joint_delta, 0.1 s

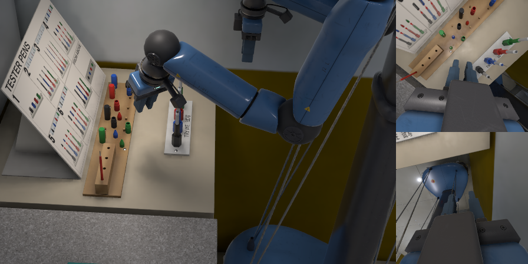R joints 8 -32 141 0 -107 -8, 233 -236 1006, 1 0 -100, 0 -100 0, 30. L joints -19 6 108 13 -95 -32, 488 24 1021, 22 -31 -93, -81 -58 0, 16. Torso joints 828. Base. Camera 358 1171 1943, 0 -75 -66, -100 -4 5

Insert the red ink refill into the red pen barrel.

R499500500500500501500 L568515485506493468500 B500500500
